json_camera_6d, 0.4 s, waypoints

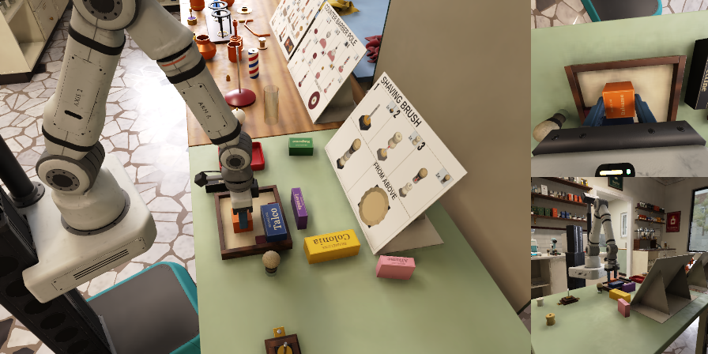R -61 100 963, 1 71 71, -18 -69 70, 48. Base. Camera 1565, -1 -71 -71
{"arm": {"position": [-0.061, 0.100, 0.963], "rotation": [-0.983, 0.139, -0.119, -0.182, -0.692, 0.698], "gripper": 0.048}, "base": [0.000, 0.000, 0.000]}

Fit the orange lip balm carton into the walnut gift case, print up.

{"arm": {"position": [-0.061, 0.100, 0.963], "rotation": [-0.983, 0.140, -0.118, -0.182, -0.692, 0.698], "gripper": 0.068}, "base": [0.000, 0.000, 0.000]}
